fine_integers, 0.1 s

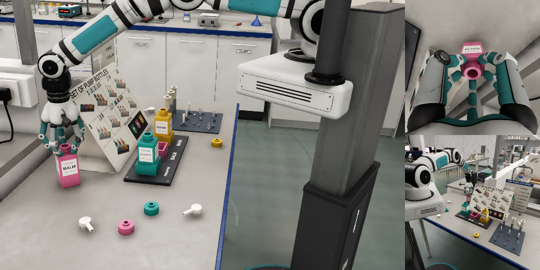R 576 481 120, 0 0 -100, 97 23 0, 48, tips 0 -32 147, 30 -10 146, 19 26 146, -19 26 147, -31 -10 147. Base. Camera -357 1007 633, 56 -71 -42, -77 -63 4
57625,48124,11959,19519,24544,-20,4778,0,-3178,14676,3019,-1020,14650,1882,2558,14647,-1869,2614,14673,-3058,-960,14691,0,0,0

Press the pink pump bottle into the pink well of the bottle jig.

57622,48109,11905,19515,24541,21,4780,0,-3103,14680,2967,-954,14633,1845,2561,14642,-1869,2628,14669,-3072,-955,14686,-12,8,1
